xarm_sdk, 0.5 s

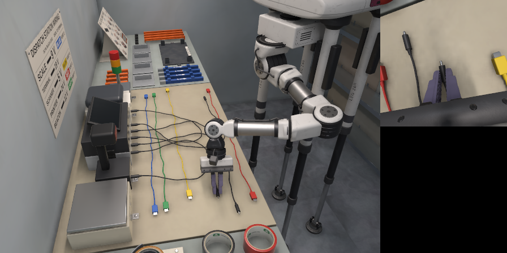R 636 233 835, 19 40 -90, 91 -42 0, 10. Base. Camera 1073 865 1649, -38 -72 -57, -88 48 -2
arm.set_servo_cartesian([636.1, 232.8, 835.2, 179.7, -26.1, 65.0])
arm.set_gripper_position(77)
base.move(0.0, 0.0, 0.0)

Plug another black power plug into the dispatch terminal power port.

arm.set_servo_cartesian([641.5, 211.7, 891.0, 179.6, -25.8, 60.7])
arm.set_gripper_position(0)
base.move(0.2, -0.1, 0.0)
